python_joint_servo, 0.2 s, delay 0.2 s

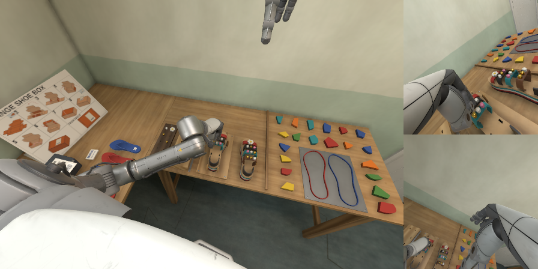R joints 111 35 -60 90 -102 102 -104, 545 70 623, 0 0 -100, 100 0 0, 104, tips 9 -10 133, 25 112 135, 7 113 135, -11 113 131. L joints 13 31 -37 114 10 -60 39, 591 163 124, 15 -13 -98, -95 24 -18, 0, tips 23 -50 87, 18 -54 135, 7 -47 82, -10 -43 75. Torso joints 883. Base. Head 24 52. Camera 125 32 763, 56 25 -79, 41 -91 0
right.servo_j([1.937, 0.604, -1.040, 1.567, -1.783, 1.773, -1.809])
right.gripper.move(0.104)
right.move_thumb(0.009, -0.010, 0.133)
right.move_index(0.025, 0.112, 0.135)
right.move_middle(0.007, 0.113, 0.135)
right.move_ring(-0.011, 0.113, 0.131)
left.servo_j([0.224, 0.546, -0.643, 1.985, 0.170, -1.049, 0.678])
left.gripper.move(0.000)
left.move_thumb(0.023, -0.050, 0.087)
left.move_index(0.018, -0.054, 0.135)
left.move_middle(0.007, -0.047, 0.082)
left.move_ring(-0.010, -0.043, 0.075)
torso.move(0.883)
base.move(0.000, 0.000, 0.000)
head.move(0.422, 0.902)

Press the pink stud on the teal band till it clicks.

left.servo_j([0.233, 0.505, -0.657, 1.928, 0.145, -1.031, 0.685])
left.move_thumb(0.023, -0.048, 0.087)
left.move_index(0.018, -0.052, 0.134)
left.move_middle(0.006, -0.047, 0.080)
left.move_ring(-0.011, -0.043, 0.071)
